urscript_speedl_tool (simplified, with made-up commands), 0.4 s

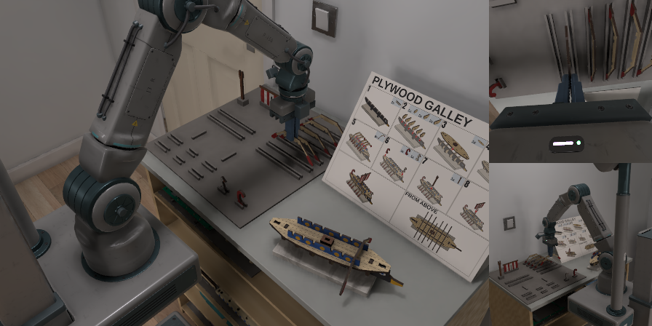R 87 737 973, 0 100 0, 80 0 61, 3. Base. Camera 840, -3 65 76, 100 5 0

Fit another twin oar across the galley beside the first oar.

speedl(in_tool([-0.202, -0.081, -0.055, -0.01, 0.00, 0.70]), a=5)
rq_move(255)
set_base([0.000, 0.000, 0.000])
